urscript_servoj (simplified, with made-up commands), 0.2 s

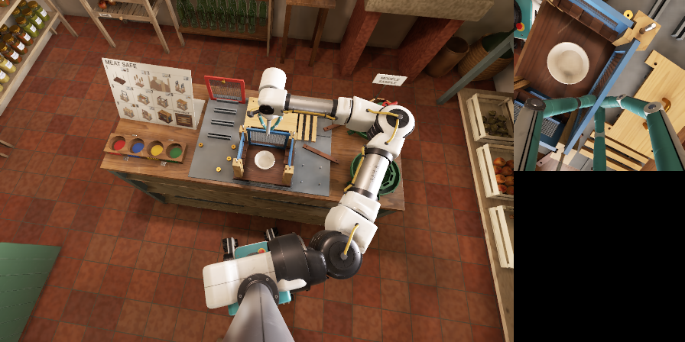R joints 100 46 -98 112 94 -86 85, 559 -175 187, 1 0 -100, 94 -34 0, 1, tips 0 -11 199, 3 3 199, -4 3 199. Torso joints 373. Base. Camera 55 -19 1072, 35 -7 -93, -21 -98 0
servoj([1.7423, 0.7963, -1.7026, 1.9529, 1.6450, -1.5049, 1.4902])
rq_move(254)
set_thumb([0.000, -0.011, 0.199])
set_index([0.003, 0.003, 0.199])
set_middle([-0.004, 0.003, 0.199])
set_torso([0.373])
set_base([0.000, 0.000, 0.0000])

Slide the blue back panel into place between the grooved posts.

servoj([1.7368, 0.7960, -1.7048, 1.9534, 1.6379, -1.4997, 1.4915])
rq_move(220)
set_thumb([0.000, 0.008, 0.191])
set_index([-0.020, -0.012, 0.186])
set_middle([0.020, -0.012, 0.186])
